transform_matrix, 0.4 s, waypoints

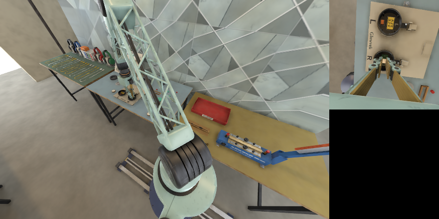R 737 -402 47, 0 0 -100, 0 -100 0, 13. Base. Camera 20 143 792, 34 -57 -75, -86 -52 0
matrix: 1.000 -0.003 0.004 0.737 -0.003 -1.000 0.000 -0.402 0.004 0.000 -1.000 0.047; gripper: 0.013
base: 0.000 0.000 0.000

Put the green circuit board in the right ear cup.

matrix: 1.000 -0.003 0.004 0.737 -0.003 -1.000 0.000 -0.402 0.004 0.000 -1.000 0.046; gripper: 0.028
